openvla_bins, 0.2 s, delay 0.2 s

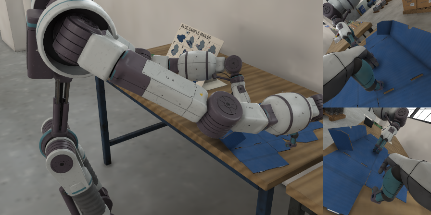R 500 136 1656, -1 85 53, -35 -50 80, 35, tips 23 20 139, 23 96 141, 8 54 93. L 357 52 1859, 2 88 47, -34 -43 84, 60, tips 22 -18 153, 30 -98 155, 6 -98 154. Base. Camera 1741, -2 -88 -47

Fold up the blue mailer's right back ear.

128 139 134 128 128 128 75 128 128 128 128 128 128 128 128 128 128 128 128 128 128 128 137 128 128 128 128 128 128 128 128 128 128 128 128
